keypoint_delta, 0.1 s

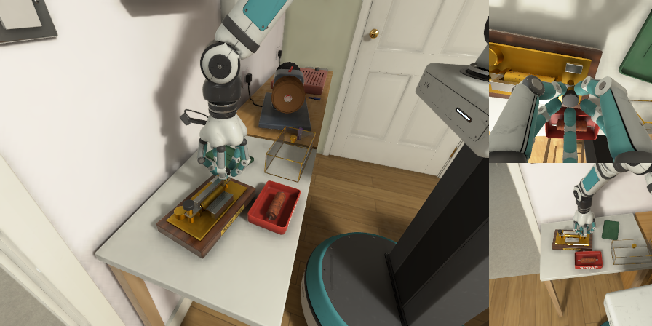R -42 350 455, 0 100 0, 97 0 25, 30, tips 0 -23 146, 22 -7 146, 13 19 146, -14 18 145, -21 -7 146. Camera 443, 1 59 81, 100 -2 0

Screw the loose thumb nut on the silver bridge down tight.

R500500500497499492502499508t500499501i501500500m500500501r500500501l498500501
